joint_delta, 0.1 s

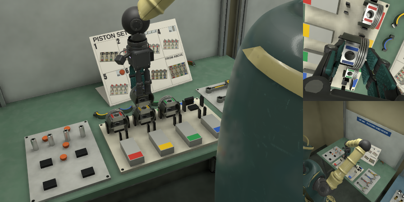R joints 130 19 39 110 -58 -50 -17, 684 -54 169, 0 0 -100, 98 -20 0, 45. Torso joints 741. Base. Camera -108 410 675, 72 -46 -52, -56 -82 -5

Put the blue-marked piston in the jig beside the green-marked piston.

R517549470523483496471490 B500500500
